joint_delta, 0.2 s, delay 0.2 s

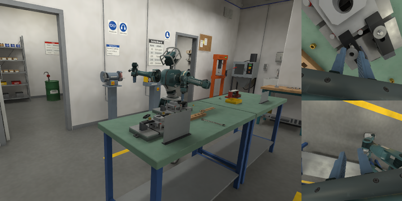R joints 120 84 -93 122 -72 110 118, 317 -362 223, 0 0 -100, -97 -24 0, 26. L joints 73 67 -62 102 -94 103 -26, 441 359 123, 0 -1 -100, -87 -50 0, 26. Torso joints 399. Base. Camera 2041 1040 502, -81 -54 -23, -56 83 3

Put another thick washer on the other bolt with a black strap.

R500501500501499499500500 L503500479499501477505474
